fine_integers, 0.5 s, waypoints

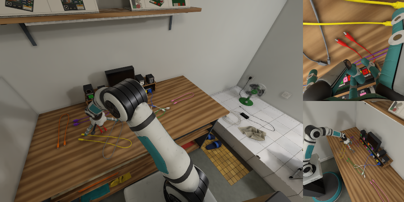R 653 284 66, 37 6 -93, 91 15 38, 44, tips 0 28 100, 112 -36 129, 18 25 147, -18 25 147, -111 -36 130. Base. Camera 18 156 783, 67 -30 -68, -41 -91 0
65271,28427,6618,18547,21801,4272,4378,0,2817,10035,11153,-3589,12933,1830,2487,14657,-1820,2461,14676,-11114,-3610,12955,0,0,0

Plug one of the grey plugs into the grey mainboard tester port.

65294,28177,6684,18565,21793,4286,4372,0,2822,10034,11125,-3629,12960,1835,2467,14658,-1809,2455,14680,-11133,-3644,12935,110,-9416,3
